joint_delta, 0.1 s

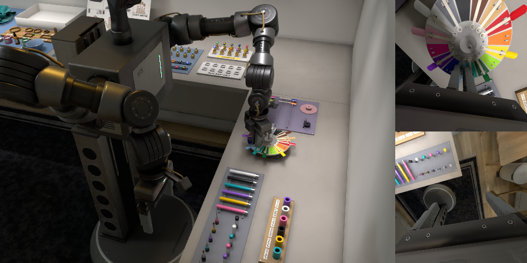R joints -8 136 5 124 -56 33 140, 369 -462 284, 0 0 -100, 0 -100 0, 110. L joints 101 14 -116 105 -65 4 47, 485 116 54, 0 0 -100, 73 -68 0, 10. Torso joints 676. Base. Camera 691 -995 1023, -29 72 -63, 94 34 -3

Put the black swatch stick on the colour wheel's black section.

L510508503510497506491501 B500500500
